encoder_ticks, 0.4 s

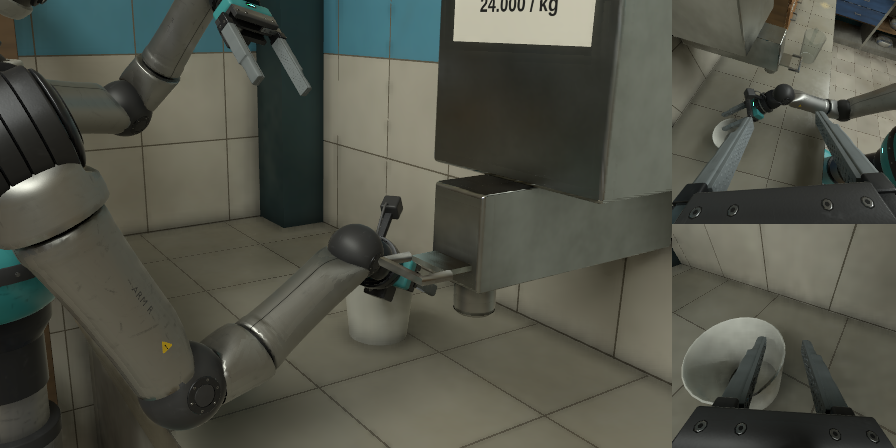R joints 22 2 -14 93 -156 55 -11, 574 -17 89, 76 45 -48, 46 -88 -10, 45. L joints 74 38 -29 102 -72 97 -1, 391 60 394, 7 -75 -66, -93 -28 22, 80. Torso joints 234. Camera -53 -819 473, 50 82 -28, 85 -52 1
2293,2068,1894,3111,274,2668,1919,45,2888,2482,1723,3207,1223,3155,2034,80,234

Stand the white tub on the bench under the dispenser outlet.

2292,2068,1894,3112,273,2668,1920,6,2888,2482,1723,3207,1223,3155,2034,80,234
